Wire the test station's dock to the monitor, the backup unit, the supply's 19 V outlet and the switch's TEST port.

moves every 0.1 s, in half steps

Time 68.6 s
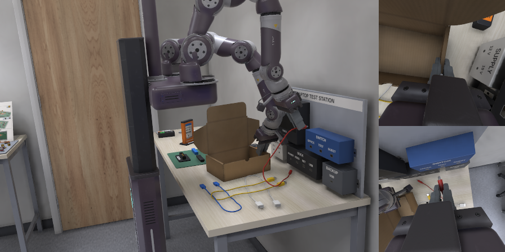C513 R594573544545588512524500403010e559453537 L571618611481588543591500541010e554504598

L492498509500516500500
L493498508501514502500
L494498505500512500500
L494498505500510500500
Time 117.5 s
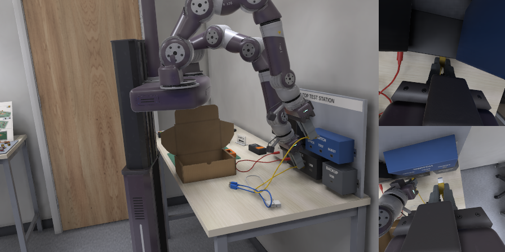C513 R600579531545588512524501403014e552463526 L604621571542590510525499403014e561503579

L518500504502498486500
L518498504
L518498504501500494500
hold
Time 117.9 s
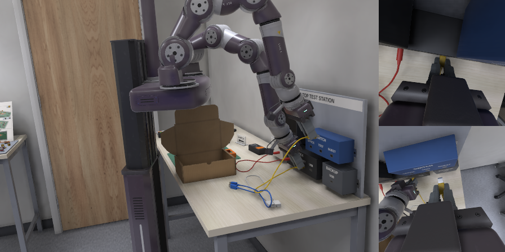C513 R600579531545588512524501403014e552463526 L604621571545588511526499403014e559505579

hold
L521496504
L522496506
L518496504
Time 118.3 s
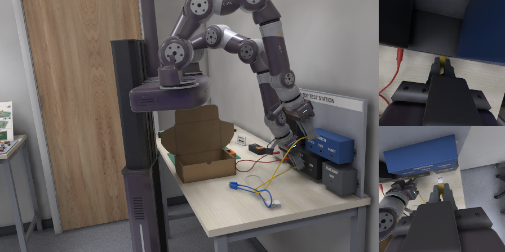C513 R600579531546588512524501403014e552463526 L604621571545589511526499403014e560504579

L510496503501500494500
L504496502
L497496500500500497500
hold
